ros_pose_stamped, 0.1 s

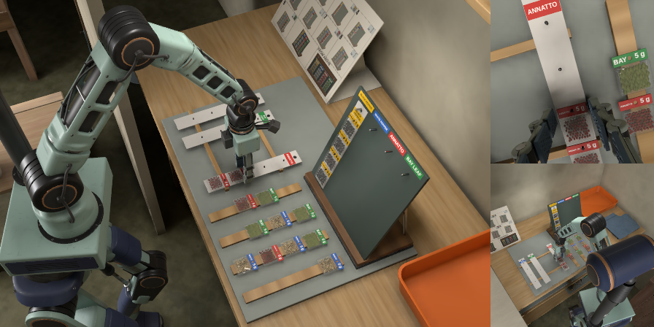R 440 192 50, 0 1 -100, 29 -96 0, 47. Base. Camera 416 -723 1303, 2 60 -80, 100 -7 -3
pose: {position: {x: 0.4398, y: 0.1924, z: 0.0501}, orientation: {x: -0.989, y: -0.149, z: -0.003, w: 0.003}}
gripper: {position: 0.0472}
base: {forward: 0.0000, left: 0.0000, turn_left: 0.000}

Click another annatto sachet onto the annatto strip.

pose: {position: {x: 0.4397, y: 0.1923, z: 0.0504}, orientation: {x: -0.989, y: -0.149, z: -0.003, w: 0.003}}
gripper: {position: 0.0570}
base: {forward: 0.0001, left: 0.0001, turn_left: 0.000}
